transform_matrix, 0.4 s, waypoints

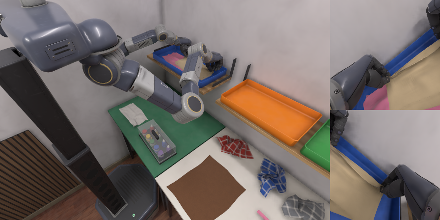R 661 -261 417, 30 -1 -95, 95 -6 30, 0, tips 14 35 125, 17 50 125, 4 47 125, -12 47 121, -27 49 109. L 702 -62 426, 28 -9 -96, -91 30 -30, 0, tips 14 -36 125, 23 -47 125, 4 -48 126, -13 -48 122, -28 -49 109. Base. Camera -118 -653 915, 50 51 -69, 67 -74 -6
right matrix: 0.059 0.953 0.299 0.661 0.998 -0.057 -0.014 -0.261 0.004 0.299 -0.954 0.417; gripper: 0.000; thumb: 0.014 0.035 0.125; index: 0.017 0.050 0.125; middle: 0.004 0.047 0.125; ring: -0.012 0.047 0.121; little: -0.027 0.049 0.109
left matrix: -0.313 -0.907 0.283 0.702 -0.950 0.300 -0.089 -0.062 -0.004 -0.297 -0.955 0.426; gripper: 0.000; thumb: 0.014 -0.036 0.125; index: 0.023 -0.047 0.125; middle: 0.004 -0.048 0.126; ring: -0.013 -0.048 0.122; little: -0.028 -0.049 0.109
base: 0.000 0.000 0.000

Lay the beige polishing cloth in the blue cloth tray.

right matrix: 0.059 0.954 0.294 0.665 0.998 -0.056 -0.018 -0.262 0.000 0.294 -0.956 0.414; gripper: 0.001; thumb: 0.018 0.059 0.117; index: 0.020 0.037 0.121; middle: 0.005 0.042 0.123
left matrix: -0.313 -0.906 0.284 0.707 -0.950 0.300 -0.089 -0.063 -0.005 -0.297 -0.955 0.422; thumb: 0.017 -0.062 0.115; index: 0.020 -0.036 0.120; middle: 0.005 -0.041 0.122; ring: -0.013 -0.047 0.122
